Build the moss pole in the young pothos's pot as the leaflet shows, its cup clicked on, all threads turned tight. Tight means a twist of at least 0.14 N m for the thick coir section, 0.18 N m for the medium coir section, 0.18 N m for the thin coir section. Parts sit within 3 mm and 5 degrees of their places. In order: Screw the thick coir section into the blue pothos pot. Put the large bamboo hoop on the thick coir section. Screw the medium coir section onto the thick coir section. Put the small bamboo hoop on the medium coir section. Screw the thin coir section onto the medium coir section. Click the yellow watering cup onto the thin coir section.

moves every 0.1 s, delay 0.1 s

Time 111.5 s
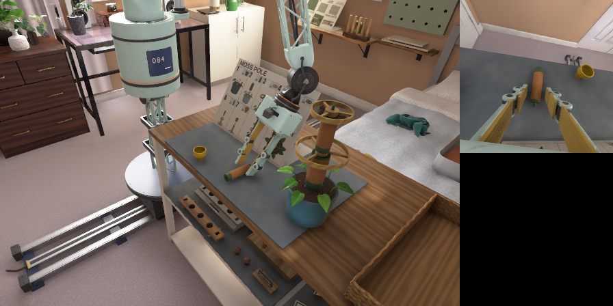C537 R520662451453586480443488581052e522482502

hold
hold
R500500500500500500464
hold
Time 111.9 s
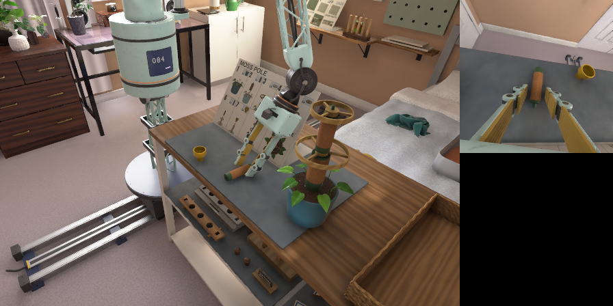C537 R519662451453586480442488581052e522482502

hold
hold
hold
hold
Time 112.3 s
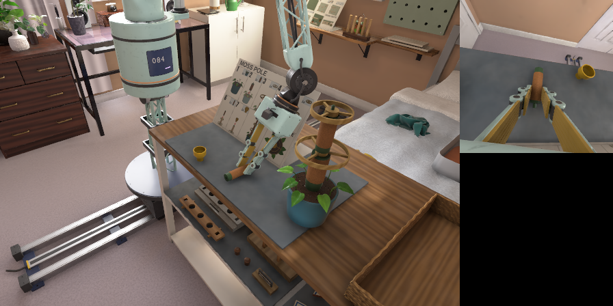C537 R519662451453586480442488581029e522482502

hold
hold
R501490500
R501479499501500498500
R504464496503501494500
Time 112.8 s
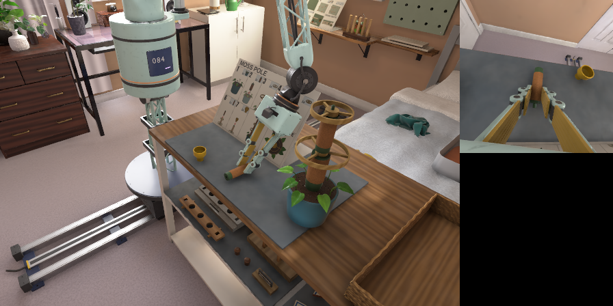C537 R520658451454586479442489581028e521478503

R506455492506501491500
R508448490508502489500
R509447488509502487500
R510448487509502485500
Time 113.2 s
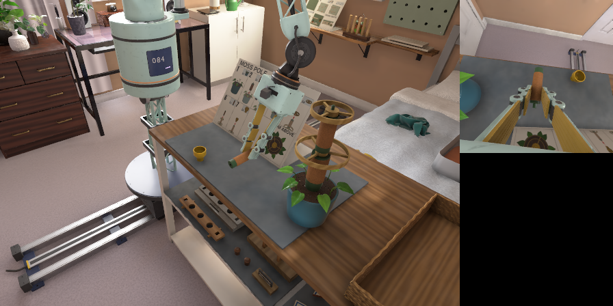C537 R523637447468594486441491581028e508457502

R510448487510502484500
R510449487511502483500
R511450487511502482500
R510452487511503482500
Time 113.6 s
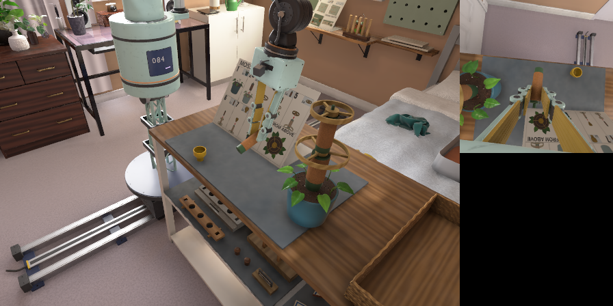C537 R527616442489599499442495581028e491439501

R510453487511503482500
R510454487512502482500
R511454487512501482500
R511454487511502481500
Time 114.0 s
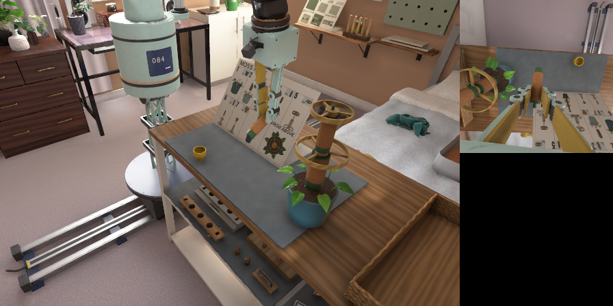C537 R531596437513598512443497582028e476430498

R511455487511502481500
R512455485511502481500
R513455484512501482500
R515455483512501481500
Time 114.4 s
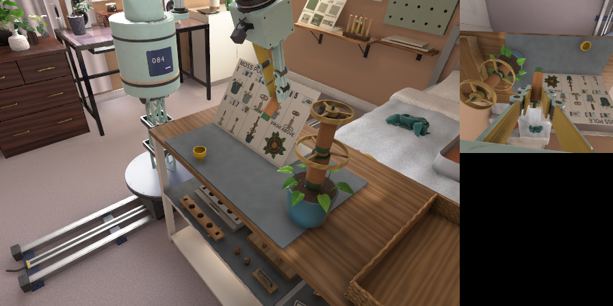C537 R536577432535590525445499583028e464428494

R516455481512502481500
R518455478512502481500
R520457474511502481500
R524464470511501481500
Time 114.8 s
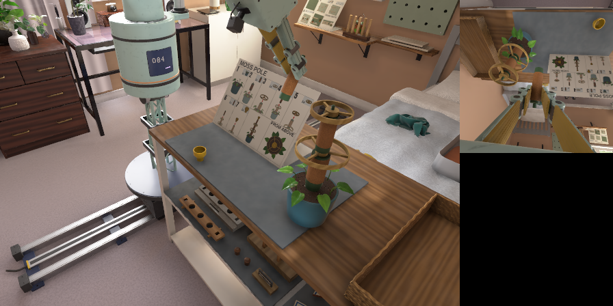C537 R543558423555576536446499584028e458434486

R527470466511502482500
R531481462510502483500
R531491462509502484500
R525505469507502486500
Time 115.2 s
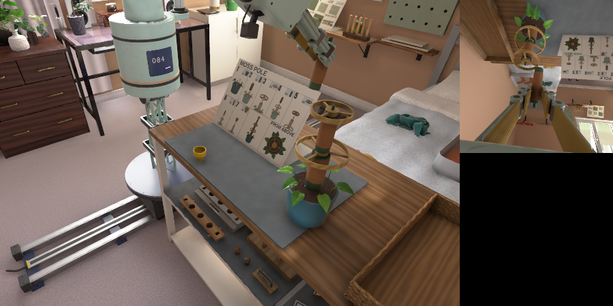C537 R555549408567559544446498584028e459454472

R517516479505503489500
R509517490503503492500
R503512496
R500506499
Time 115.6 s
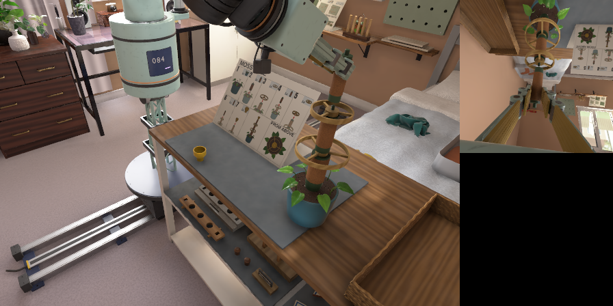C537 R560555402574550546447499585028e459467466

R500502500
hold
hold
R500503500
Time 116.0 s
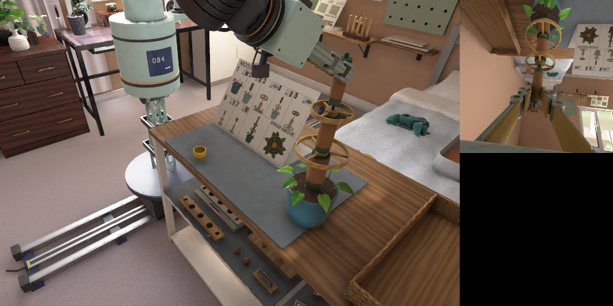C537 R560555402574550545448500585028e459467466

R500505501
R500505501
R500504500
R500503500
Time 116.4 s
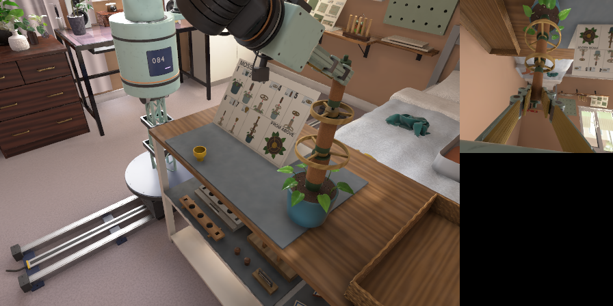C537 R560557402574550545448500585028e459468465

R500504500
hold
hold
R500500500
hold
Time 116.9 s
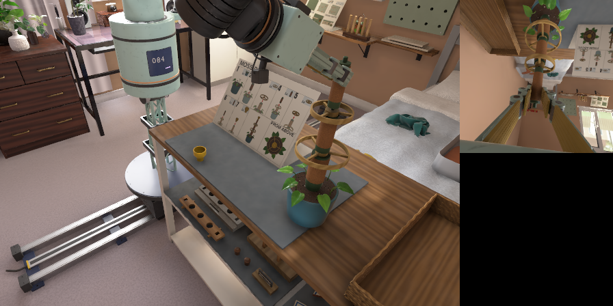C537 R560557402574550545448500585028e459468465

R500500500500500500500
hold
R500501500500500500517
hold
hold
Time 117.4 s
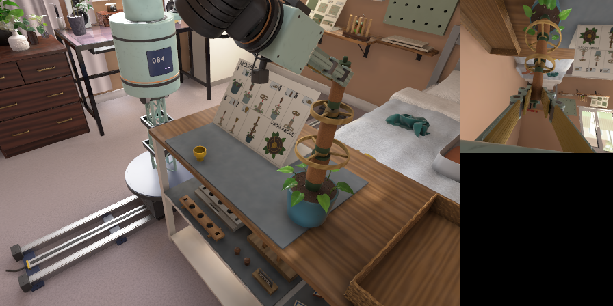C537 R560557402574550545448500585028e459468465

hold
hold
hold
hold
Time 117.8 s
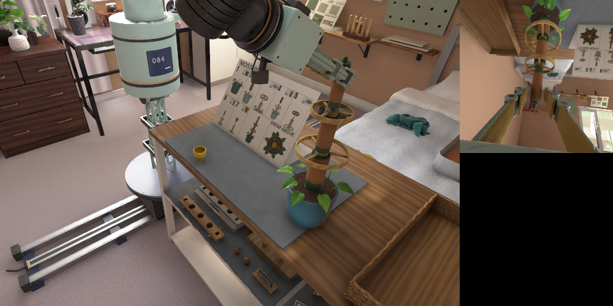C537 R560558402574550545448500585045e459468465

R501500500498500503500
R501500500496500508500
R502499502493500512500
R503500502491500515500
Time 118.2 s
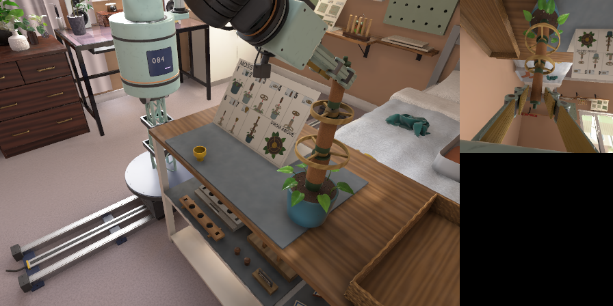C537 R560558403569558543448499585045e461464468

R503499502490500516500
R503498502489500516500
R503498502489500516500
R502498502489500517500
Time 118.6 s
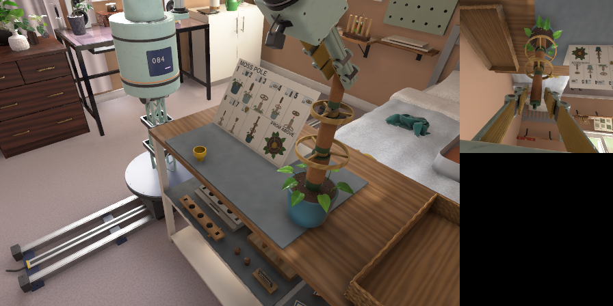C537 R561557403555576534448500585045e468454476

R503499501489500517500
R503498502489500517500
R503498502489500517500
R503498502489500517500
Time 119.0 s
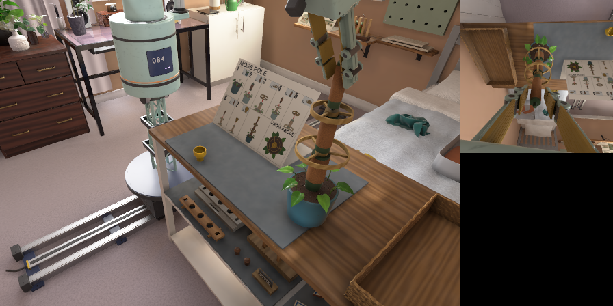C537 R562557404536591522448500585045e476448484

R502499501490500517500
R502499501490500517500
R503498501489500517500
R503498502489500517500
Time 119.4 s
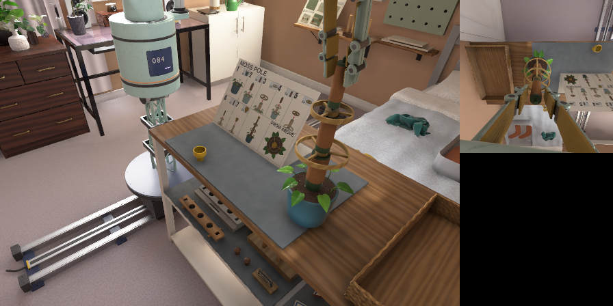C537 R563556405515598509448500585045e485446491

R502499502491500514500
R502500501494500510500
R500499500496500506500
hold
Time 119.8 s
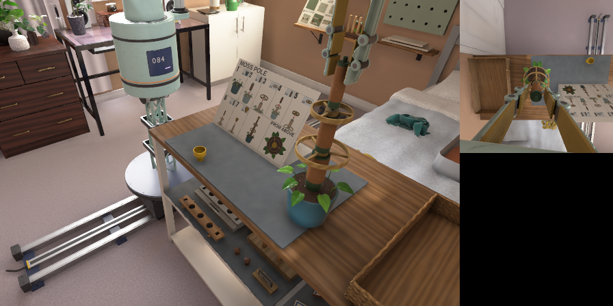C537 R564555405501600500448500586045e492447496

hold
hold
R501500501500500500497
R501500501500500500472
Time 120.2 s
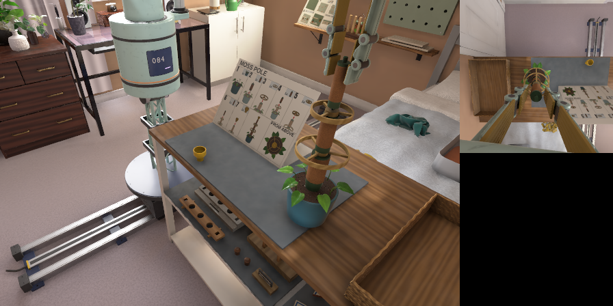C537 R564555405500600500448500586045e493447496

R501500500
hold
hold
hold
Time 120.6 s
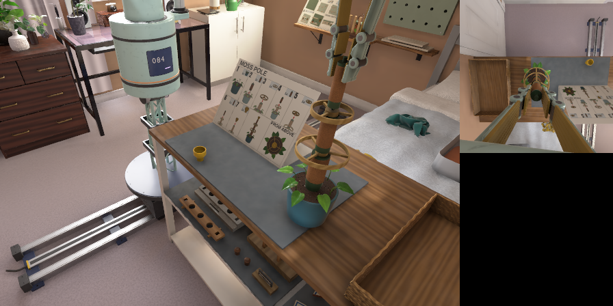C537 R564555405500600500448500586028e493447496

hold
R500500500500503500500
R500501500500517500500
R500501500500532500500
R500501500500539500500
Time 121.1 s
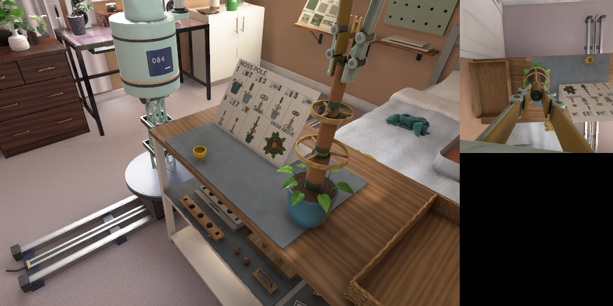C537 R564555405500600500463500593028e493447496

R500501500500540500500
R500501500500541500500
R500501500500541500500
R500501500500541500500
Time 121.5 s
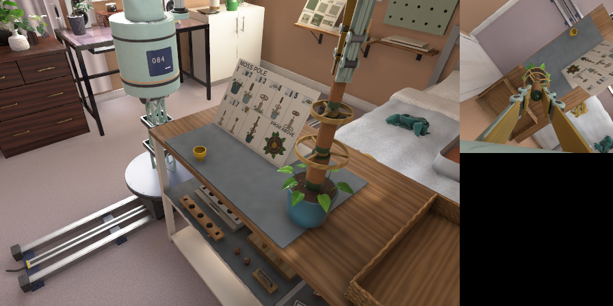C537 R564555405500600500523500597028e493447496

R500501500500541500500
R500501500500540500500
R500501500500540500500
R500501500500541500500
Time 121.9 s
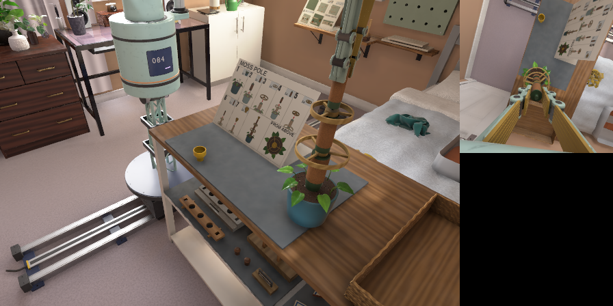C537 R564555405500600500574500567028e493447496

R500501500500541500500
R500501500500541500500
R500501500500541500500
R500501500500541500500
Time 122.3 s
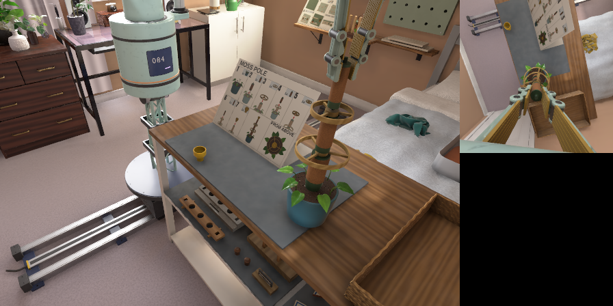C537 R564555405500600500599500512028e493447496

R500501500500540500500
R500501500500540500500
R500501501500541500500
R500501501500541500500
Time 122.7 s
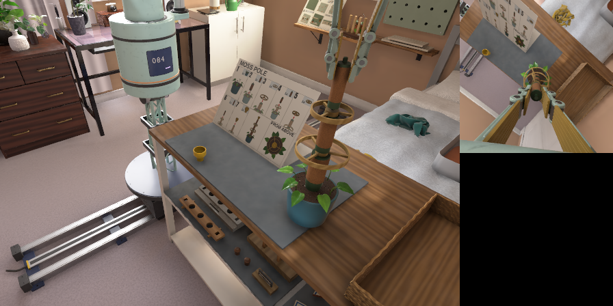C537 R564556405500600500589500454028e493447496

R500501500500541500500
R501501500500541500500
R501501500500540500500
R500501500500540500500
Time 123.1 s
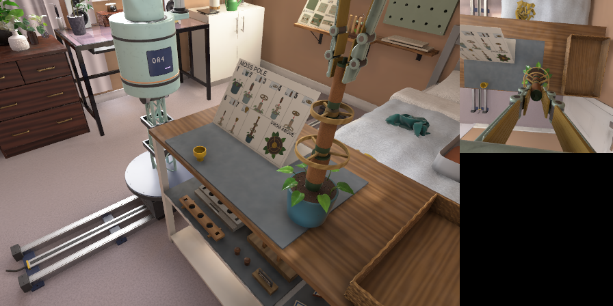C537 R564556405500600500546500411028e493448496

R500501500500541500500
R500501500500541500500
R501501500500541500500
R500501500500541500500
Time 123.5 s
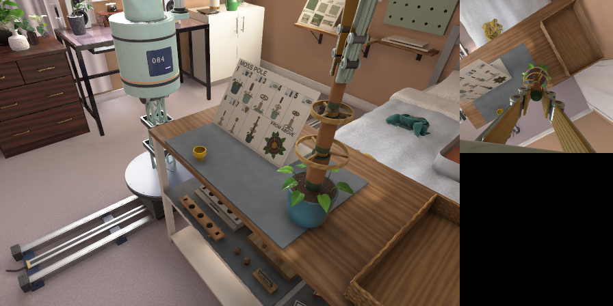C537 R564556405500600500487500401028e493448496

R500501500500540500500
R500501500500533500514
R501501500500517500500
hold
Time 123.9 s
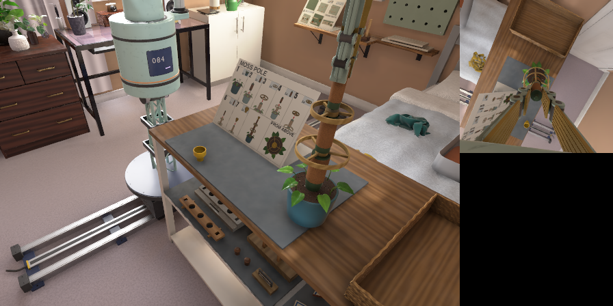C537 R564556405500600500439500421034e493448496

R500499500500500500500
R500499500500492500500
R500500500500476500500
R500500500500464500500
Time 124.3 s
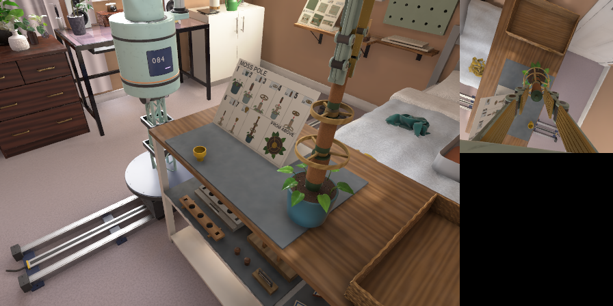C537 R564556405500600500445500416042e493448496

R500500500500460500500
R500500500500459500500
R500500500500459500500
R500500500500460500500
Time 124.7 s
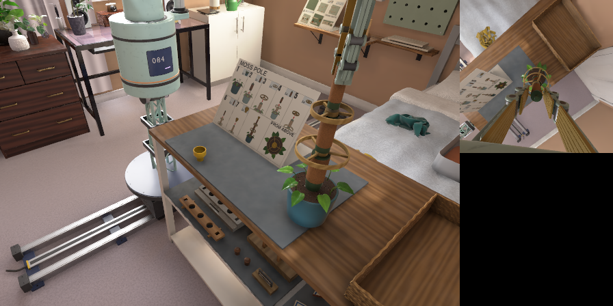C537 R564556405500600500502500400042e493448496

R500500500500460500500
R500500500500459500500
R500500500500459500500
R500500500500460500500
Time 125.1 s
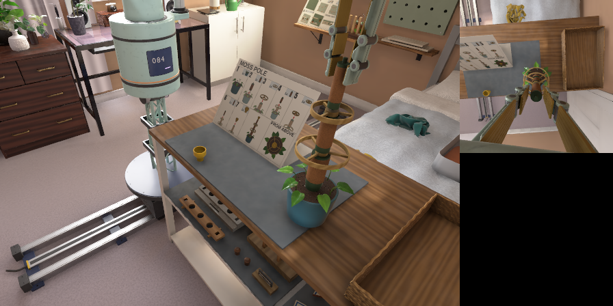C537 R564556405500600500559500419042e493447496

R500500500500460500500
R500500500500460500500
R500500500500460500500
R500500500500460500500
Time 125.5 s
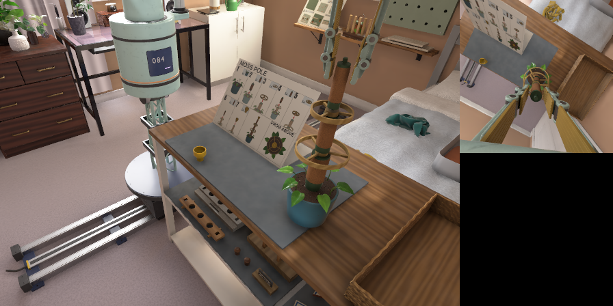C537 R564556405500600500594500466042e493447496

R500500500500460500500
R500500500500459500500
R500500500500459500500
R500500500500460500500
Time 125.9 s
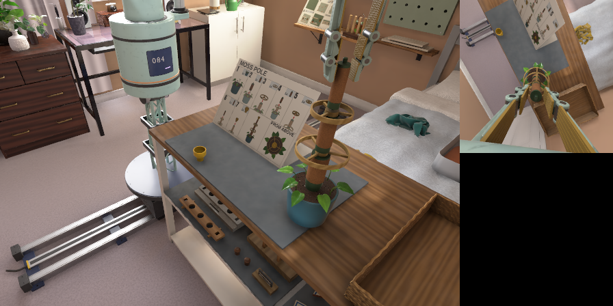C537 R564556405500600500597500526042e493447496

R500500500500460500500
R500500500500460500500
R500500500500460500500
R500500500500459500500
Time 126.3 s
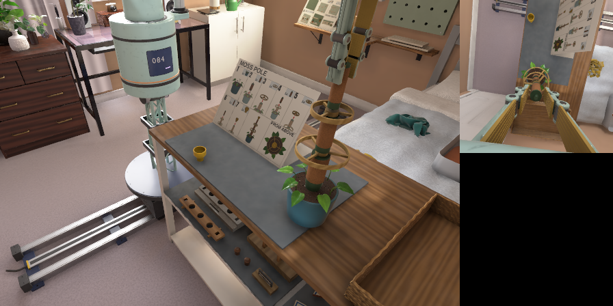C537 R564556405500600500565500576042e493447496

R500500500500459500500
R500500500500460500500
R500500500500460500500
R499500500500460500500
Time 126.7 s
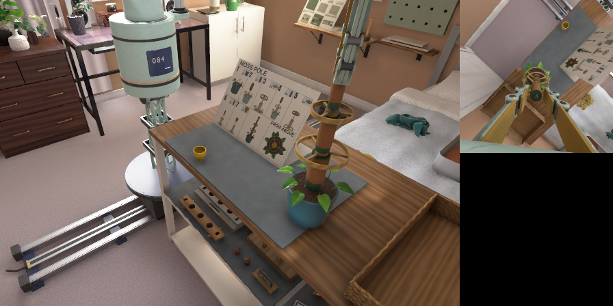C537 R564556405500600500510500599042e493447496

R500501500500460500500
R500500500500459500500
R500500500500459500500
R500500500500460500500
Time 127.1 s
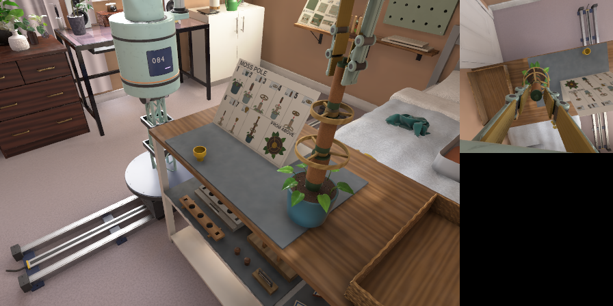C537 R564556405500600500452500588042e493448496

R500500500500460500500
R500500500500460500500
R500500500500460500500
R500500500500470500500
